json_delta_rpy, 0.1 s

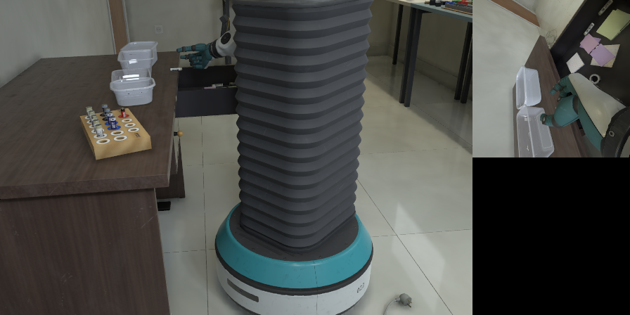R 34 -495 793, 65 -76 -3, -65 -53 -55, 33, tips 15 14 124, 15 80 126, 6 44 74, -10 40 66, -22 39 60. Base. Camera 1106 797 1141, -65 -63 -42, -68 73 -3

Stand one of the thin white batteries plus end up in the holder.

{"arm": {"position": {"x": 0.8, "y": 1.2, "z": -6.0}, "rotation": {"roll": -1.9, "pitch": 7.5, "yaw": 2.8}}}
